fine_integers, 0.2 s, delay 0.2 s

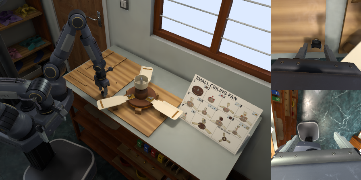R 395 -207 399, 0 0 -100, 0 -100 0, 110. L 281 358 69, 0 0 -100, 91 -42 0, 50. Base. Camera 948 -627 1201, -29 66 -69, 92 39 -1
39533,-20682,39947,-31413,22,27,11000,28067,35772,6874,-26500,-16870,37,5040,0,0,0

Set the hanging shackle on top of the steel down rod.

39500,-20669,39964,-31409,22,9,11000,28075,35674,4791,-26545,-16788,93,1040,-10,-4,0
